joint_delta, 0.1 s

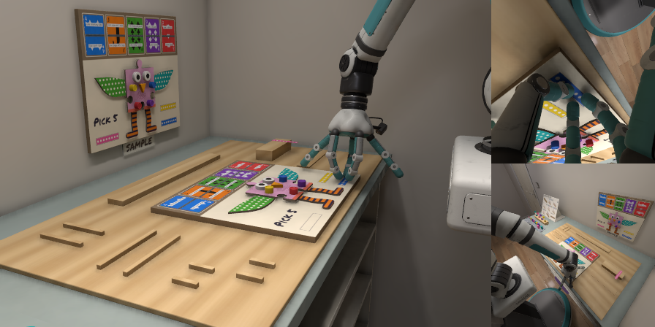R joints 33 15 131 19 44 -138, 383 -141 34, 0 27 -96, 0 96 27, 17, tips 0 -12 142, 113 -37 129, 11 15 147, -11 15 147, -113 -36 129. Torso joints 642. Base. Camera 174 867 336, 40 -88 -27, -91 -42 0

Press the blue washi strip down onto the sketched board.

R512495491494520496508t500487508i500500500m500500500r500501500l500500500 B500500500
